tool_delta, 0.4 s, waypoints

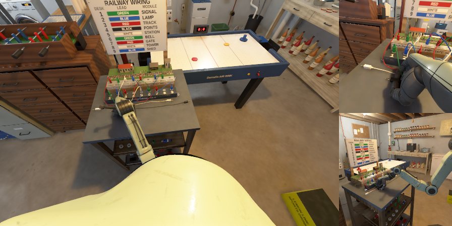R -350 670 490, -50 87 -2, -5 0 100, 1, tips 23 41 128, 24 70 131, 8 53 90, -13 48 80. Base. Camera 668, 0 81 58, 100 0 0

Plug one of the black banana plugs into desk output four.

R499499502500500500499t502519490i504482489m500500496r500500496 B500500500
